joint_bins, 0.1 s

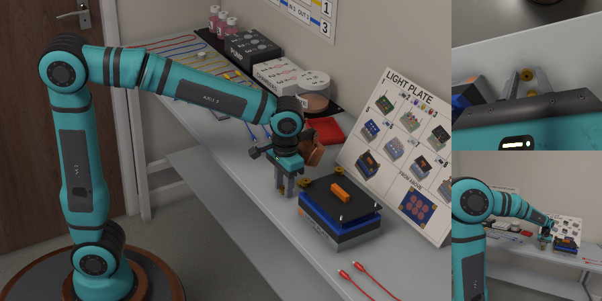R joints 25 -5 115 0 70 -32, 541 -219 16, 0 0 -100, -13 99 0, 36. Base. Camera -118 -1504 1110, 30 77 -56, 93 -37 -2

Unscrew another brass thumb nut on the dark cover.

128 127 124 128 133 128 82 128 128 128
